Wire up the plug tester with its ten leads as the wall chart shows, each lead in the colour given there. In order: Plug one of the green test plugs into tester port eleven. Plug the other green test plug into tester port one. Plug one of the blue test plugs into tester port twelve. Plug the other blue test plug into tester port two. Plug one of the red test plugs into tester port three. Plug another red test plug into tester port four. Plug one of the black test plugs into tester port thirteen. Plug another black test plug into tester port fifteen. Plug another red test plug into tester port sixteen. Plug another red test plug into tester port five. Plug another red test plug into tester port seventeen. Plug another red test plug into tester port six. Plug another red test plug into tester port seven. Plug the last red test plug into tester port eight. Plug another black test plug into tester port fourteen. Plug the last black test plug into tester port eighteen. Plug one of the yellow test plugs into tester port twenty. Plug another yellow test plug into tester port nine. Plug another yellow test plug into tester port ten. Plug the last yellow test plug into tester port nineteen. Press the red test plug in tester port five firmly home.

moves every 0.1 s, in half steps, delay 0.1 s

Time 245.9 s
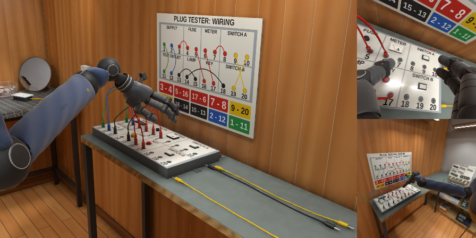C517 R489602569563572528567467434090t500443677i515556678m485555678e419580435

R514484497471514518500e631414543
R525482493462510526500e599424556
R533478493455502529500e553450571
R536480497453486532500e511478575
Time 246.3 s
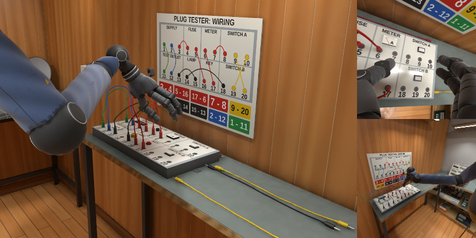C517 R493599566555583506566461436090t500443677i515556678m485555678e441564445

R538484498455466528500e486500564
R536490499459448520500
R532498498470438514500
R528498498481434508500
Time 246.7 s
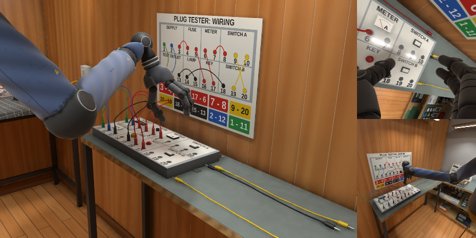C517 R501598566540591492587459471090t500443677i515556678m485555678e437566454

R524500499491430504500
R521500502496430503500
R520502500498430502500
R518500500500432500500
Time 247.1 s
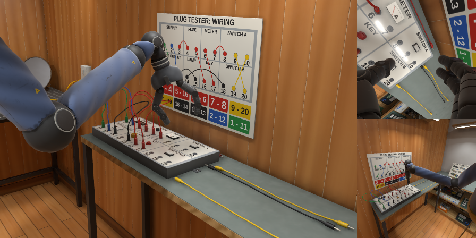C517 R506598566535594505591465520090t500443677i515556678m485555678e419577457

R518502500498432500500
R518502500496430501500
R519502502496430503500
R517502503496430503500
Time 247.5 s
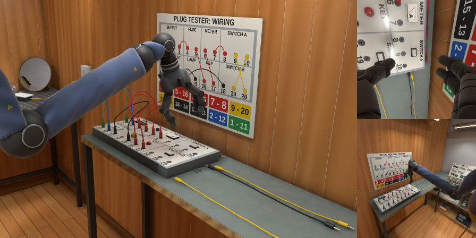C517 R511600566523595522567468568090t500443677i515556678m485555678e402581472

R517502503494430501500
R517502503492430500500
R517500503492430500500
R515502503492430502500
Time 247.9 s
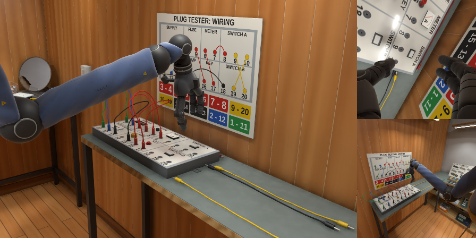C517 R514601567511596526530472591090t500443677i515556678m485555678e399576487

R515500503492430500500
R515500505489430498500
R513502505489430498500
R513502505491428498500
